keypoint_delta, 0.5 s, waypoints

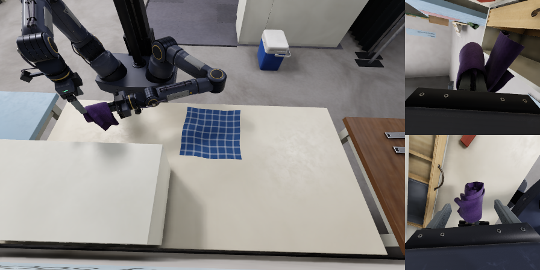R -456 551 481, -1 100 0, -42 -1 91, 90. L -424 625 496, -94 0 -35, 35 9 -93, 6. Base. Camera 824, 2 85 52, 100 -2 0

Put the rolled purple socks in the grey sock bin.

R501588501 L500500500498499505502501495 B500500500
